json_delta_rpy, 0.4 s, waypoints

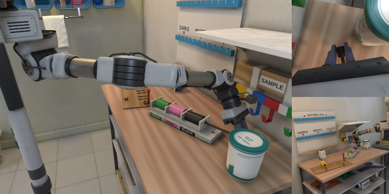R 725 -535 857, -2 -55 -83, -99 -8 7, 22. Base. Camera 75 -785 1307, 57 71 -42, 77 -63 -3

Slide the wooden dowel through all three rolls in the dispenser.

{"arm": {"position": {"x": -0.1, "y": 10.8, "z": 2.9}, "rotation": {"roll": -0.9, "pitch": -1.0, "yaw": 0.3}, "grip": 0.00}}
